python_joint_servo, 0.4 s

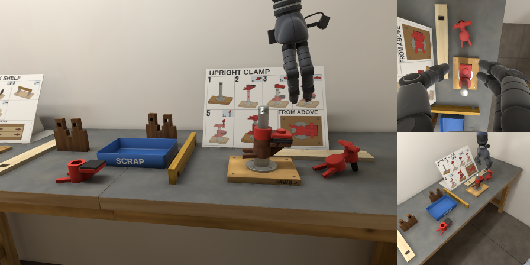R joints 115 25 -124 84 -75 14 -50, 909 -230 225, 10 -17 -98, -96 -28 -5, 62, tips 0 -43 176, 15 41 178, -15 41 178. Torso joints 748. Base. Camera 241 -303 311, 85 45 -29, 46 -89 -3
arm.servo_j([2.001, 0.429, -2.156, 1.472, -1.305, 0.244, -0.876])
arm.gripper.move(0.062)
arm.move_thumb(0.000, -0.043, 0.176)
arm.move_index(0.015, 0.041, 0.178)
arm.move_middle(-0.015, 0.041, 0.178)
torso.move(0.748)
base.move(0.000, 0.000, 0.000)

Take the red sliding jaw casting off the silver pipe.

arm.servo_j([1.970, 0.424, -2.094, 1.466, -1.258, 0.385, -0.651])
arm.gripper.move(0.063)
arm.move_index(0.015, 0.042, 0.178)
arm.move_middle(-0.015, 0.042, 0.178)
